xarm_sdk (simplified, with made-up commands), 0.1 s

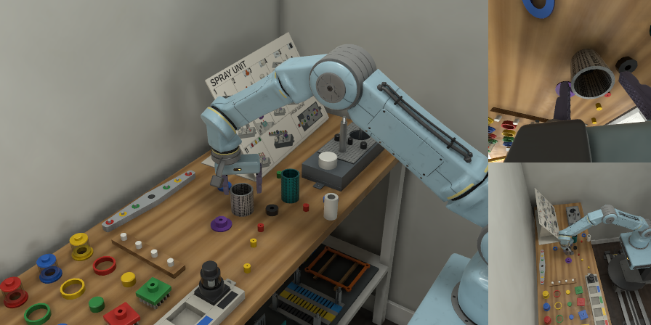R 685 31 66, 1 -1 -100, -78 -62 0, 68. Base. Camera -19 835 807, 53 -66 -53, -79 -61 -4
arm.set_servo_cartesian([684.6, 30.7, 65.5, 179.9, -0.7, -51.7])
arm.set_gripper_position(798)
base.move(0.0, 0.0, 0.0)

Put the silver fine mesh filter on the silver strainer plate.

arm.set_servo_cartesian([684.6, 30.7, 60.5, 179.8, -0.7, -51.7])
base.move(0.0, -0.1, 0.0)
